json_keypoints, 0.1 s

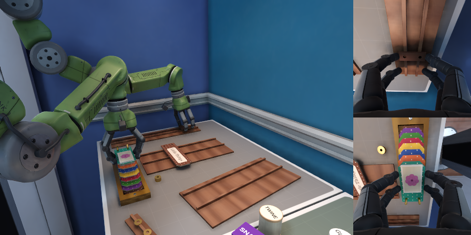R 274 -11 75, 0 0 -100, -99 11 0, 53, tips 18 -35 147, 18 34 147, -18 34 147, -18 -34 147. L 627 223 27, 21 -2 -98, 10 100 0, 52, tips 18 34 147, 18 -34 147, -18 -30 146, -18 30 146. Base. Camera 154 -626 386, 43 85 -31, 88 -46 -5
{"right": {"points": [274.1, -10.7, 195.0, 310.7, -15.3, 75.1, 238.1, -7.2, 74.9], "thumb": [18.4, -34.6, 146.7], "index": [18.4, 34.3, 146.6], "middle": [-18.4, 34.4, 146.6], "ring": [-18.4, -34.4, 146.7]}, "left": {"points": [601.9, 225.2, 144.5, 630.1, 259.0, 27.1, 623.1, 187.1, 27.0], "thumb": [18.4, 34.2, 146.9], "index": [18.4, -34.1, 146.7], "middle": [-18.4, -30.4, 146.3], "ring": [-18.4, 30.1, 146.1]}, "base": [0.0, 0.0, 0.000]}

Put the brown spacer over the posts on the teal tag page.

{"right": {"points": [274.2, -10.6, 195.0, 308.9, -14.9, 75.1, 240.0, -7.3, 74.9], "thumb": [18.4, -33.5, 146.4], "index": [18.4, 32.8, 146.6], "middle": [-18.4, 32.9, 146.6], "ring": [-18.4, -32.9, 146.7]}, "left": {"points": [601.8, 225.5, 146.6, 629.3, 251.9, 29.2, 623.7, 194.8, 29.1], "thumb": [18.4, 30.9, 146.6], "index": [18.4, -31.1, 146.7], "middle": [-18.4, -31.6, 146.3], "ring": [-18.4, 31.2, 146.1]}}
